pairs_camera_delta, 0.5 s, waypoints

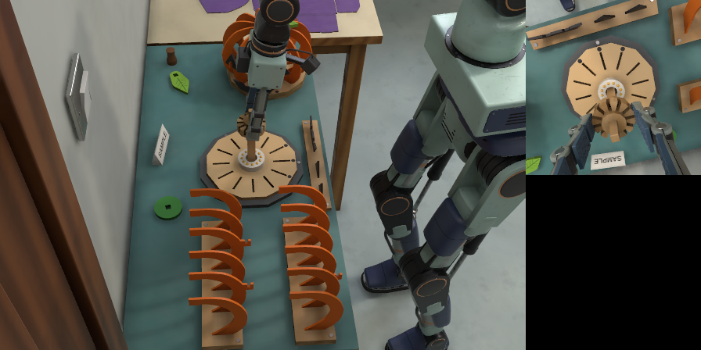R -19 -109 1277, -16 65 75, 6 76 -65, 55. Base. Camera 1848, 1 -65 -76

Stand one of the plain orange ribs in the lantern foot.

position x=+0 y=-2 z=-3 rotation rx=+0.0 ry=+0.1 rz=-0.1 grip=+16 | base forward=+0 left=+0 turn_left=+0.0
